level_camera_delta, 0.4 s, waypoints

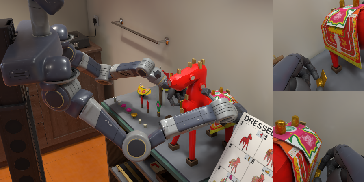R 338 676 1096, -4 87 50, 84 -24 49, 6, tips 17 32 106, 18 61 109, 6 45 62, -10 43 56, -22 42 51. L 179 702 1275, 22 91 -36, -97 16 -20, 7, tips 18 -31 106, 18 -62 109, 7 -45 62, -10 -43 56, -22 -42 51. Base. Camera 832, -2 44 90, 100 4 0

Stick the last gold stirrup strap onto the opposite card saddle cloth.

R500500500500500500494t501507497i502490495m500500500r500500500l501500500 L538484486472481504493t500493497i502510495m500500500r500500500l500500500 B500500500
